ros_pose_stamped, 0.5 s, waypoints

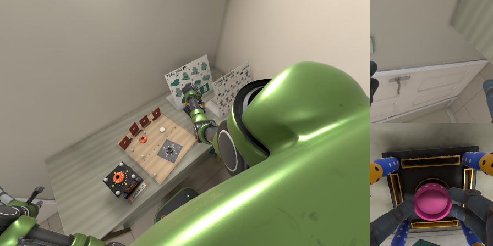R 568 -548 57, 0 0 -100, 0 100 0, 40, tips 0 -29 145, 12 29 147, -12 29 146. L 524 426 301, 80 37 -47, -43 -20 -88, 126, tips 0 75 145, 12 -74 147, -12 -74 147. Base. Head -40 57. Camera 88 -45 901, 42 -34 -84, -64 -77 0
right_pose: {position: {x: 0.5682, y: -0.5480, z: 0.0565}, orientation: {x: 0.002, y: -1.000, z: -0.002, w: 0.001}}
right_gripper: {position: 0.0404}
right_thumb: {thumb_x: 0.0000, thumb_y: -0.0287, thumb_z: 0.1447}
right_index: {index_x: 0.0115, index_y: 0.0285, index_z: 0.1465}
right_middle: {middle_x: -0.0115, middle_y: 0.0291, middle_z: 0.1465}
left_pose: {position: {x: 0.5239, y: 0.4264, z: 0.3012}, orientation: {x: -0.722, y: 0.464, z: -0.277, w: 0.432}}
left_gripper: {position: 0.1261}
left_thumb: {thumb_x: 0.0000, thumb_y: 0.0752, thumb_z: 0.1454}
left_index: {index_x: 0.0115, index_y: -0.0741, index_z: 0.1465}
left_middle: {middle_x: -0.0115, middle_y: -0.0741, middle_z: 0.1465}
base: {forward: 0.0000, left: 0.0000, turn_left: 0.000}
head: {pan: -0.690, tilt: 1.000}

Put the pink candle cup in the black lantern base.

right_pose: {position: {x: 0.5684, y: -0.5466, z: 0.0449}, orientation: {x: 0.002, y: -1.000, z: -0.008, w: -0.004}}
right_gripper: {position: 0.0269}
right_thumb: {thumb_x: 0.0000, thumb_y: -0.0183, thumb_z: 0.1418}
right_index: {index_x: 0.0115, index_y: 0.0194, index_z: 0.1446}
right_middle: {middle_x: -0.0115, middle_y: 0.0201, middle_z: 0.1445}
left_pose: {position: {x: 0.5239, y: 0.4269, z: 0.3009}, orientation: {x: -0.723, y: 0.465, z: -0.275, w: 0.431}}
base: {forward: -0.0001, left: 0.0000, turn_left: 0.000}
head: {pan: -0.687, tilt: 0.997}
